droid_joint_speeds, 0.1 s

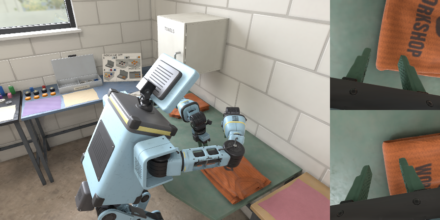R joints 115 21 -80 74 -100 89 52, 630 -109 94, 13 6 -99, 1 -100 -6, 48. L joints 118 1 -86 99 -104 90 96, 435 -98 98, 19 -10 -98, -2 -99 10, 48. Torso joints 363. Base. Camera -210 -838 950, 40 75 -52, 88 -48 -1

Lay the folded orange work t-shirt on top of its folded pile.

[0.10, -0.29, -0.24, -0.09, -0.18, 0.31, 0.23, 0.52, -0.14, 0.29, 0.07, 0.33, -0.16, -0.29, 0.00, 0.52, 0.000, 0.000, 0.000, 0.00]
